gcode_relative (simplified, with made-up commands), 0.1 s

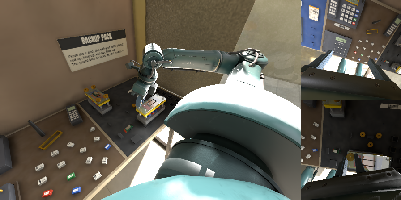R 348 -347 114, 26 6 -96, 24 -97 0, 22. L 467 105 283, 0 0 -100, 0 -100 0, 110. Base. Head -53 39. Camera 81 -68 439, 47 -62 -63, -80 -61 0

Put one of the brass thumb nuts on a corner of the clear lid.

T1 G91 G1 X0.0 Y0.0 Z0.0 A0.0 B0.0 C0.0 S12.7
